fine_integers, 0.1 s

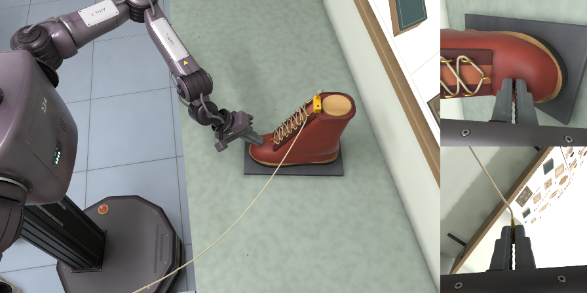R 341 -434 557, 90 44 2, -33 64 70, 3. L 613 119 88, 71 -6 -70, -70 6 -71, 3. Base. Camera 565 -500 1103, -5 51 -86, 100 -3 -8
34101,-43423,55748,2551,16158,9615,306,61349,11875,8763,-16866,18474,-7695,329,0,0,0

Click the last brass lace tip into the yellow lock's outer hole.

37710,-41502,52957,2883,16287,10123,27,61388,11805,8702,-16876,18483,-7738,672,7,1,0
